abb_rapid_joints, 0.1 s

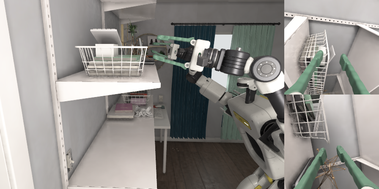R joints 148 22 -61 83 -54 -44 -159, 717 -95 1742, 95 24 19, -19 0 98, 30. L joints 152 58 -67 73 -46 -1 0, 708 479 1743, 94 -29 18, -19 -1 98, 50. Torso joints 469. Camera 741 1165 1745, 4 -97 -25, -100 -4 0
T_ROB_R: MoveAbsJ [148.3,22.5,-60.8,82.9,-54.3,-44.2,-158.7], vmax, fine, tool0;
T_ROB_R: g_MoveTo 30.4;
T_ROB_L: MoveAbsJ [152.1,58.5,-66.7,73.5,-46.1,-0.7,0.4], vmax, fine, tool0;
T_ROB_L: g_MoveTo 50.0;
Set_torso [469.0];

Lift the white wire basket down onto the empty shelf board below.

T_ROB_R: MoveAbsJ [148.2,22.4,-61.0,82.4,-53.6,-44.0,-159.2], vmax, fine, tool0;
T_ROB_R: g_MoveTo 30.8;
T_ROB_L: MoveAbsJ [151.9,57.8,-66.9,72.5,-45.7,-0.7,-0.1], vmax, fine, tool0;
